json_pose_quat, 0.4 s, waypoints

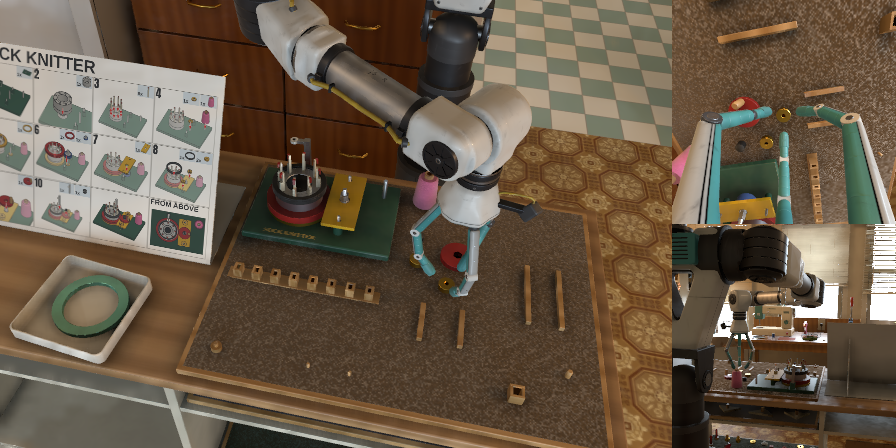R 555 66 850, 0 0 -100, 80 -60 0, 43, tips 0 -28 199, 24 14 200, -24 14 200. Base. Camera 1184 8 1583, -68 -13 -72, -23 97 4
{"arm": {"position": [0.555, 0.066, 0.850], "rotation": [0.002, -0.896, -0.445, 0.000], "gripper": 0.043, "thumb": [0.000, -0.028, 0.199], "index": [0.024, 0.014, 0.200], "middle": [-0.024, 0.014, 0.200]}, "base": [0.000, 0.000, 0.000]}

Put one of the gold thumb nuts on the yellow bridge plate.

{"arm": {"position": [0.552, 0.067, 0.826], "rotation": [0.002, -0.894, -0.449, 0.000], "gripper": 0.024, "thumb": [0.000, -0.019, 0.200], "index": [0.015, 0.009, 0.200], "middle": [-0.015, 0.009, 0.200]}}
